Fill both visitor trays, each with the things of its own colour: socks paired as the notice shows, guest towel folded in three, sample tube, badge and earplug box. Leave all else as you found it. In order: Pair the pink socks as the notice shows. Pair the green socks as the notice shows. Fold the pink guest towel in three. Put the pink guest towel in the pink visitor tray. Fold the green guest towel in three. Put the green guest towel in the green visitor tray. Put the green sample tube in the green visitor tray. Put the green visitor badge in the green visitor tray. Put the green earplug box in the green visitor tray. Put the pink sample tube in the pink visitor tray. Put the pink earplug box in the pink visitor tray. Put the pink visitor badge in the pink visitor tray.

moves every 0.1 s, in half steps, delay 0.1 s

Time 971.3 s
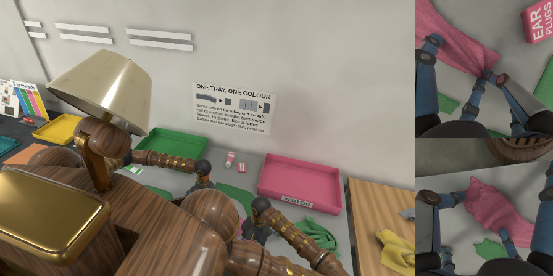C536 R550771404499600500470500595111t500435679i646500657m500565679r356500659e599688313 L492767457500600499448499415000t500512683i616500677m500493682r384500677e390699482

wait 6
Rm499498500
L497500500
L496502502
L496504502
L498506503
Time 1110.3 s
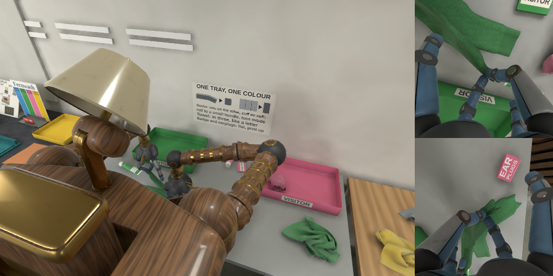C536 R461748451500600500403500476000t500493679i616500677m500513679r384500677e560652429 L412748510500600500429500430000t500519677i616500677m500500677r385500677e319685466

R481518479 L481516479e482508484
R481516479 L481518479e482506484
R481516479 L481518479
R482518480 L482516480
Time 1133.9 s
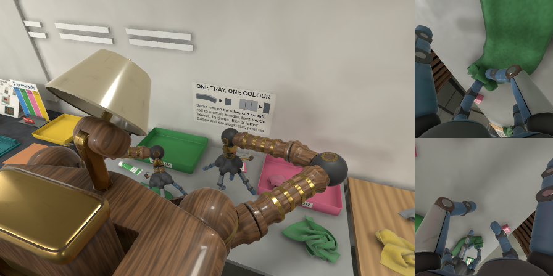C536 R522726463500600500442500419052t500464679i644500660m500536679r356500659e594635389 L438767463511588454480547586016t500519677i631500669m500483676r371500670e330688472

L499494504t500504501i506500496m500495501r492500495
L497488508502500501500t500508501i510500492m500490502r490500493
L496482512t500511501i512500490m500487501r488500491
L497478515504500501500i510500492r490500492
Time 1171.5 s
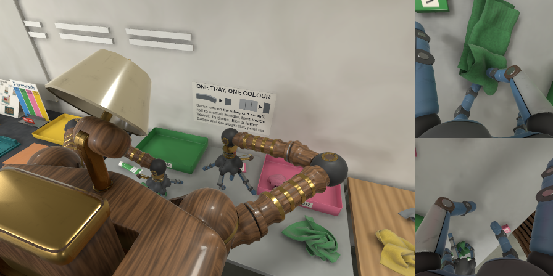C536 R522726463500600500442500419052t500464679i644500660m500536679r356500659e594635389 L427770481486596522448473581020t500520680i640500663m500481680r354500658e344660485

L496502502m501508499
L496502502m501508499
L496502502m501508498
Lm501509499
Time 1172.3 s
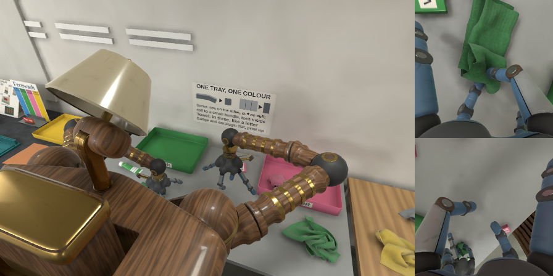C536 R523726463500600500442500419052t500464679i644500660m500536679r356500659e594635389 L427771482486596522448473581010t500521679i641500662m499492679r358500660e343660485

Li492500506m501523485r508500506
Li494500505r508500506
Li493500505r508500505
Li496500503r508500505
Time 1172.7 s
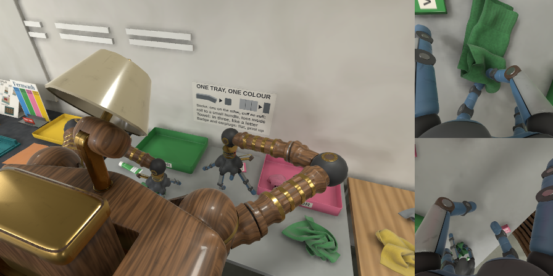C536 R522726463500600500442500419052t500464679i644500660m500536679r356500659e594635389 L427770482486596523448473581008t500519679i633500669m499491679r367500668e343660485

Lr508500505
Lr508500505
L498498499r509500505
L498496499497498498500r508500504
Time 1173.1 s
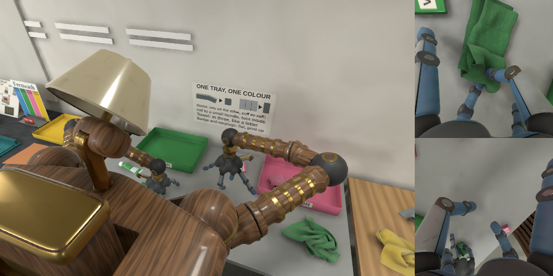C536 R522726463500600500442500419052t500464679i644500660m500536679r356500659e594635389 L427770482486596523448473581008t500519679i629500671m499491679r377500673e343660485

L496494499495498496500
L494486501492496494500r504500502
L493478503490494493500
L492474504489492492500
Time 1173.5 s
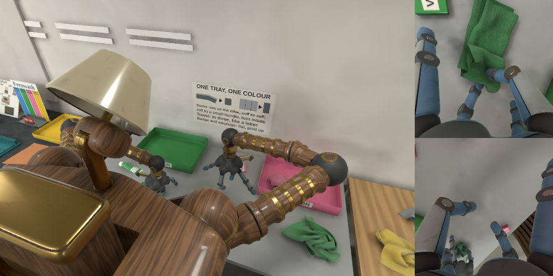C536 R522726463500600500442500419052t500464679i644500660m500536679r356500659e594635389 L426768483488598518445479581008t500518679i629500671m499491679r383500677e340659483

L492474504489490492500
L491474506490488490500
L488474506488488489500
L484476508488486489500
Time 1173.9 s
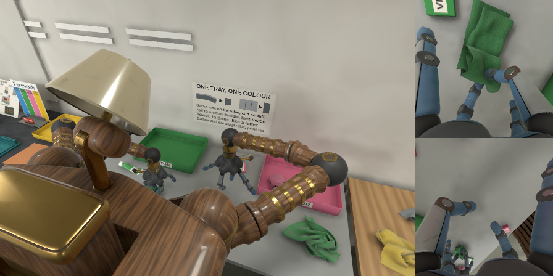C536 R522726463500600500442500419052t500464679i644500660m500536679r356500659e594635389 L425762484494599509438489578007t500518678i629500671m500491679r384500677e332657480

L481478509488486489500
L480480508488486489500
L480482508488484489500
L480484508491482489500e463504473
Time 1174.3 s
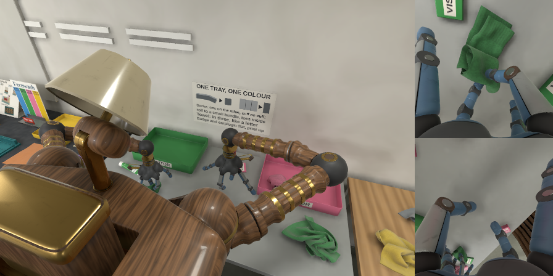C536 R522726463500600500442500419052t500464679i644500660m500536679r356500659e594635389 L421758486502600500429501571007t500518678i629500671m500491680r384500677e322656474

L477486508491482489500e458504470
L474486508491482489500e457508467
L474490508491482489500e460514466
L475496507491482489500e463520466
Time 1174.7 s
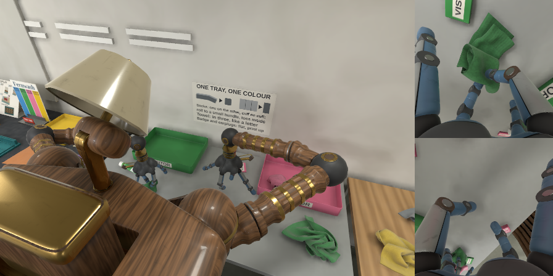C536 R522726463500600500442500419052t500464679i644500660m500536679r356500659e594635389 L416755488511599494421512560007t500517678i629500671m501491680r384500677e312657467

L475498507491482486500e461522462
L473500507491482486500
L473502507492482487500
L474504506494482488500
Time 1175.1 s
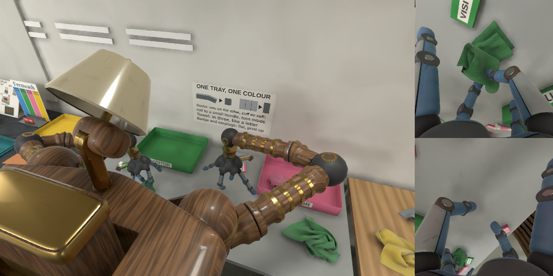C536 R522726463500600500442500419052t500464679i644500660m500536679r356500659e594635389 L410755490522597489415525547007t500517678i629500671m501491680r384500677e303661458

L474506506494482488500
L473508507495482486500
L474510506495484486500
L475512504495484486500
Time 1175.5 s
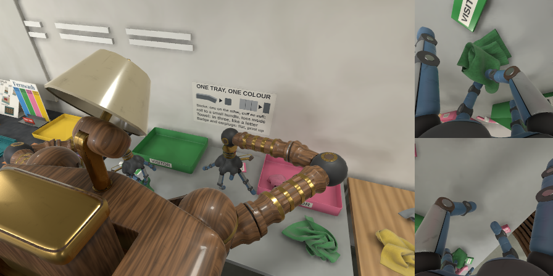C536 R522726463500600500442500419052t500464679i644500660m500536679r356500659e594635389 L405757492533594488413535534007t500517678i629500671m502490680r384500677e295667448

L479514505495484486500
L480518503495484486500
L482520502497484488500e485534462
L483518503498486489500e489524470
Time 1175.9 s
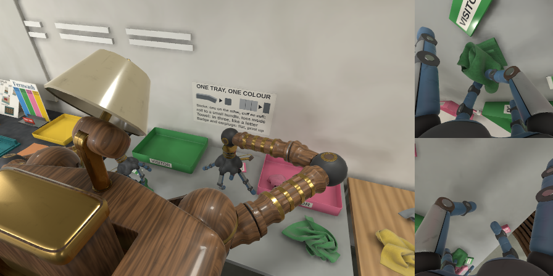C536 R522726463500600500442500419052t500464679i644500660m500536679r356500659e594635389 L400760493544589489413545521007t500517678i629500671m502490680r384500677e290675438

L487514501498488489500
L492510501499490492500
L496506499
L497502498501498498500
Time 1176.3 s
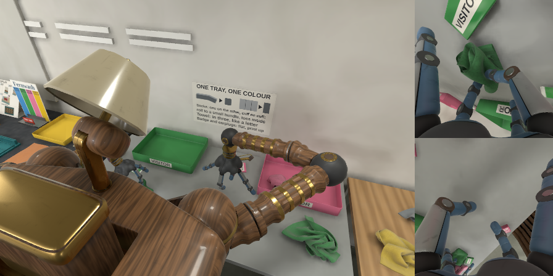C536 R522726463500600500442500419052t500464679i644500660m500536679r356500659e594635389 L398763494551586491415552513007t500517678i629500671m503490680r384500677e287680431

L498500499500498500500
hold
hold
hold
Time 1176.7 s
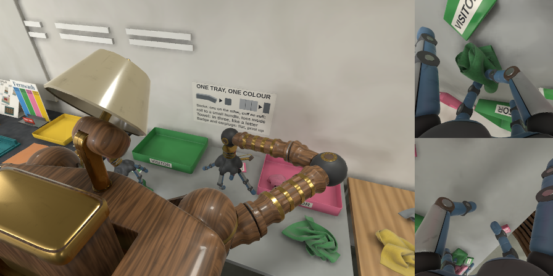C536 R522726463500600500442500419052t500464679i644500660m500536679r356500659e594635389 L397764494551586492415552513007t500517678i629500671m503490680r384500677e287681430

L502498497
hold
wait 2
L498502499
L497506500
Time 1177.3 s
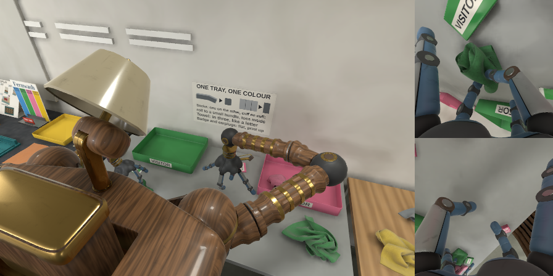C536 R522726463500600500442500419052t500464679i644500660m500536679r356500659e594635389 L397764494551586492415552513007t500517678i629500671m503490680r384500677e287681430

L497506500
L498504499
L500502497
hold
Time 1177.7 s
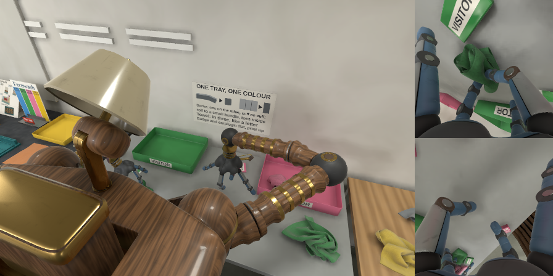C536 R522726463500600500442500419052t500464679i644500660m500536679r356500659e594635389 L397765494551586492415552513007t500517678i629500671m503490680r384500677e287682430

hold
hold
hold
hold
L504498498
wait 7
Lr499500499
Lt500492495i505500496m497515489r491500495
Lt500500499m497499496r478500487
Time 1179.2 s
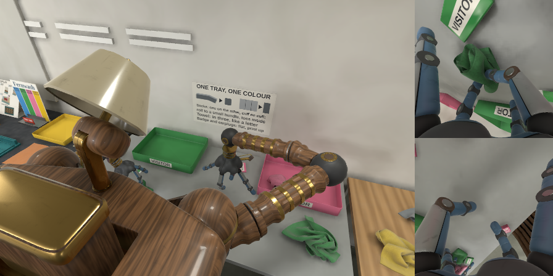C536 R522726463500600500442500419052t500464679i644500660m500536679r356500659e594635389 L397765494551586492415552513007t500517678i629500671m503490680r384500677e287682430

Lt500505501i514500489m497489499r478500486
Lm497488500r484500489
Lt500505502m498488501r488500491
Lr491500493
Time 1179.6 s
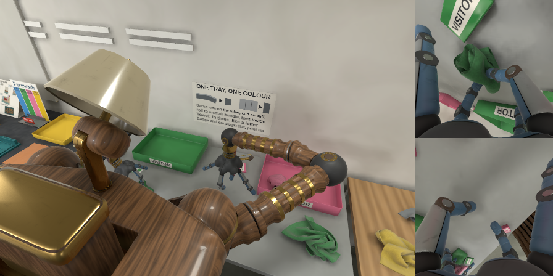C536 R522726463500600500442500419052t500464679i644500660m500536679r356500659e594635389 L397765494551586492415552513019t500520678i636500666m500482678r363500664e287682430

Lm500499500r495500496
Lt500502500i505500496r497500498
Lt500501500
Li505500496
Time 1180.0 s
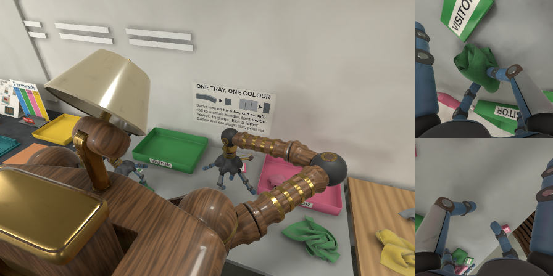C536 R522726463500600500442500419052t500464679i644500660m500536679r356500659e594635389 L397765494551586492415552513027t500523679i640500663m500477679r355500658e287682430

Li505500496m500501500
Li503500497
Lt500499500
Li502500498
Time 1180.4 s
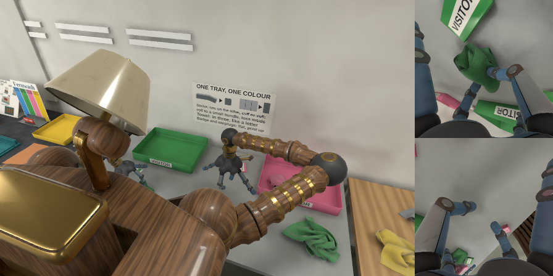C536 R522726463500600500442500419052t500464679i644500660m500536679r356500659e594635389 L397765494551586492415552513026t500523679i645500659m500478679r354500658e287682430

hold
Li504500496
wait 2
L494494498503502500500
L487488501502504501500i503500497
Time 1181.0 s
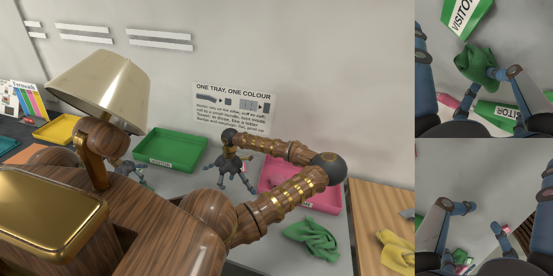C536 R522726463500600500442500419052t500464679i644500660m500536679r356500659e594635389 L397765494551586492415552513025t500522679i643500660m500478679r354500658e287682430

L483480503500504503500
L482474502501506506500i503500497
L484468501503506510500
L492462501505506514500
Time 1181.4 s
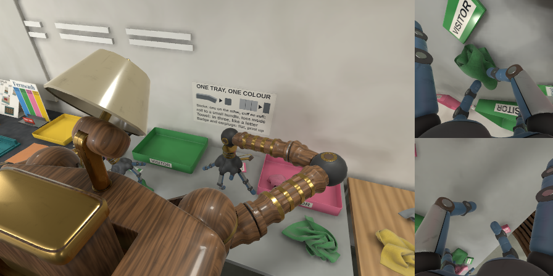C536 R522726463500600500442500419052t500464679i644500660m500536679r356500659e594635389 L393761495548587491414549517025t500522679i642500661m500478679r354500658e286679430

L498458499504508518500i503500497e508438540
L502458497504508522500
L508462496505508524500
L514466495505508524500i503500497
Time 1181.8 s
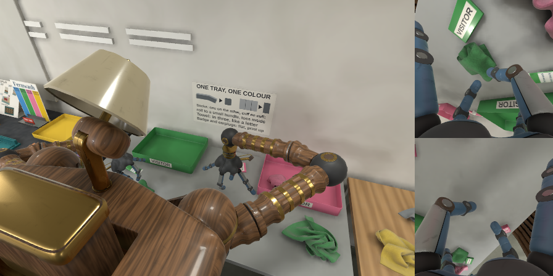C536 R522726463500600500442500419052t500464679i644500660m500536679r356500659e594635389 L392753496534594492409535523025t500522679i641500662m500478679r354500658e287666436

L519468494506506522500
L524470490508508523500i503500497
L525474489507508525500i503500497
L527476490506508522500i503500497
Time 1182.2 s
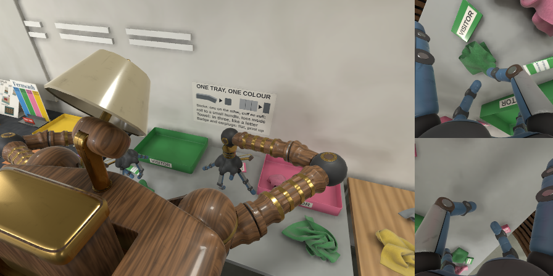C536 R522726463500600500442500419052t500464679i644500660m500536679r356500659e594635389 L395746494517598496406517530025t500522679i640500663m500478679r354500658e293654447

L527478490506508519500i507500494
L521482491504506518500e546462548
L516486492503504512500i507500494
L511488495503502510500
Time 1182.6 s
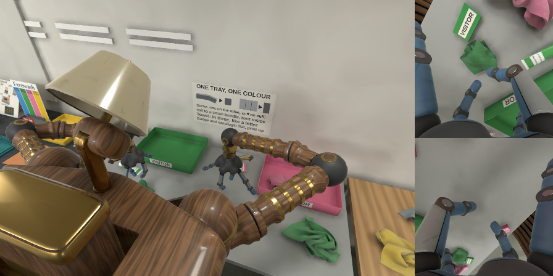C536 R522727463500600500442500419052t500464679i644500660m500536679r356500659e594635389 L400742493503600500406503535025t500522679i644500659m500478679r354500658e302645458

L505492496
hold
hold
hold
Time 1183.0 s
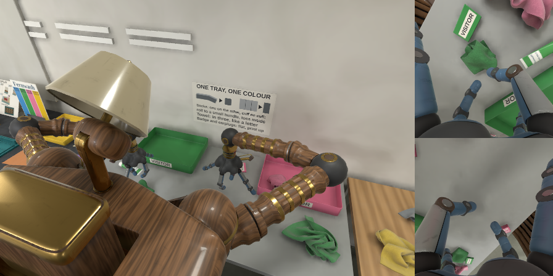C536 R522726463500600500442500419052t500464679i644500660m500536679r356500659e594635389 L401741493500600501406500535025t500522679i646500658m500478679r354500658e306642460

hold
L501498498
Lt500512504i495500504m500487504r505500504
Lt500541509i484500512m500459509r516500512
Lt500560507i472500518m500430505r526500517
Lt500569497i470500516m500428497r523500513
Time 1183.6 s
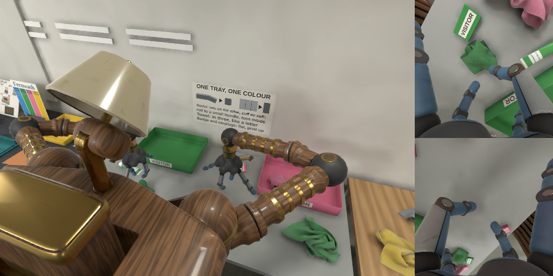C536 R522726463500600500442500419052t500464679i644500660m500536679r356500659e594636389 L401741493500600501406500535050t500535684i641500662m500466683r361500664e306642460

Lt500549492i478500510m500446491r519500507
Lt500532491m500472492r510500502
Li496500502
Lt500506498
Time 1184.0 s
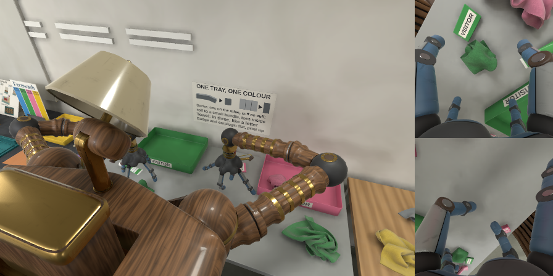C536 R522726463500600500442500419052t500464679i644500660m500536679r356500659e594636389 L401741493500600501406500535192t500606680i611500678m500394680r390500679e306642460

hold
Lt500491500i496500500m500502500r503500500
L501502496t500486500i491500500m500508500r509500500
L501508496t500487500i488500500m500512500r512500500
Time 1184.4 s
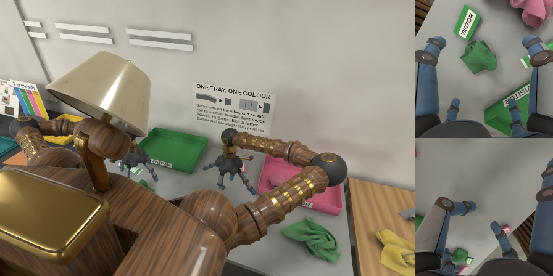C536 R522726463500600500442500419052t500464679i644500660m500536679r356500659e594636389 L401741493500600501406500535196t500610679i609500679m500391679r391500679e306642460

L504512495t500491500i489500500m500511500r512500500
L504514495t500494500i489500500m500511500r512500500
L502516494t500495500i489500500m500511500r512500500
L503516492t500496500i489500500m500511500r512500500
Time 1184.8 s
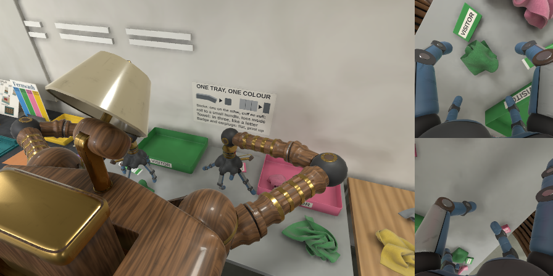C536 R522726463500600500442500419052t500464679i644500660m500536679r356500659e594636389 L401744492500600501406500535171t500595679i595500679m500405679r405500679e306644461

L505518494t500495500i489500500m500511500r512500500
L505518494t500493500i489500500m500511500r510500500
L503518492t500492500i496500500m500504500r505500500
L503518492500500500500t500491500i496500500m500504500r504500500
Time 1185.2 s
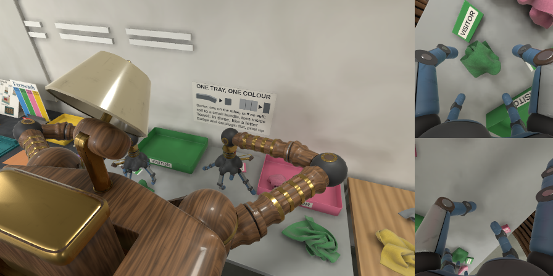C536 R522726463500600500442500419052t500464679i644500660m500536679r356500659e594636389 L402748491500600501406500535151t500588679i582500679m500418679r420500679e306647462

L505518494t500491500i497500500m500503500
L505518494t500496501i488500500m500512500r512500500
L502518494t500502500i499500500m500501500r501500500e507508507
L502518494500500500500t500499500i501500500m500499500
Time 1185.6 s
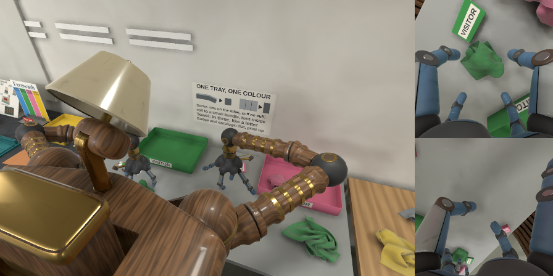C536 R522726463500600500442500419052t500464679i644500660m500536679r356500659e594635389 L403753490500600500406500535135t500578679i576500679m500424679r424500679e307650462

L502518494i504500500m500496500
L502520494
L501518496
L501518496t500499500
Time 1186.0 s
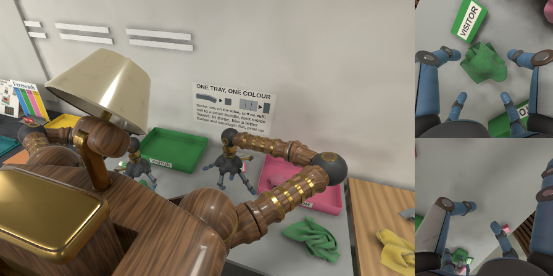C536 R522727463500600500442500419052t500464679i644500660m500536679r356500659e594635389 L403758489500600500406500535135t500578679i576500679m500424679r424500679e308653463

L501514496
L501512496
L502510497
L502506497
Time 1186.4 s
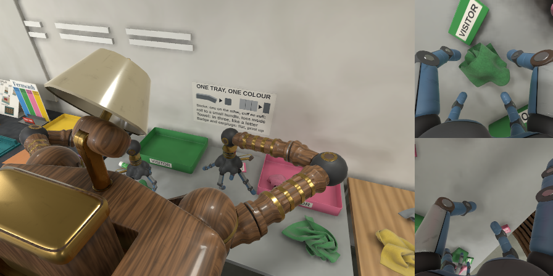C536 R522726463500600500442500419052t500464679i644500660m500536679r356500659e594635389 L403761489500600500406500535134t500577679i576500679m500424679r424500679e308655463

L500502497
hold
hold
hold
L500510497
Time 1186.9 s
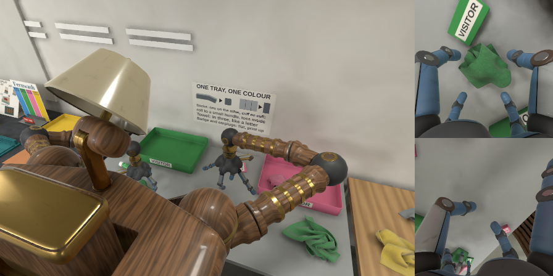C536 R522726463500600500442500419052t500464679i644500660m500536679r356500659e594635389 L403762489500600500406500535134t500577679i576500679m500424679r424500679e308656463

L501520496
L499524494
L498524496
L499524494
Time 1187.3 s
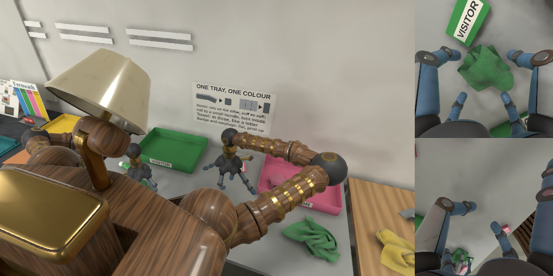C536 R522726463500600500442500419052t500464679i644500660m500536679r356500659e594635389 L403766488500600500407500535134t500577679i576500679m500424679r424500679e308659463

L501522496
L501512496
L501502498500500500500
L501498498
